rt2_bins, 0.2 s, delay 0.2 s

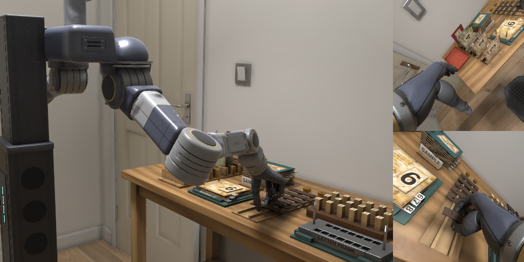R 467 -312 13, 3 0 -100, 99 12 3, 29, tips 15 25 124, 24 68 125, 6 69 125, -10 40 66, -21 39 60. L 307 275 259, -12 0 -99, -96 24 12, 96, tips 15 12 123, 21 -106 124, 4 -106 125, -13 -107 122, -28 -104 102. Base. Camera -396 -1170 443, 57 80 -18, 81 -58 2

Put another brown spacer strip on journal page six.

0 128 128 128 128 128 128 205 128 129 128 128 127 128 128 127 128 128 128 128 128 128 128 128 128 128 128 128 128 0 128 128 128 128 128 128 128 128 128 128 128 128 128 128 128 128 128 128
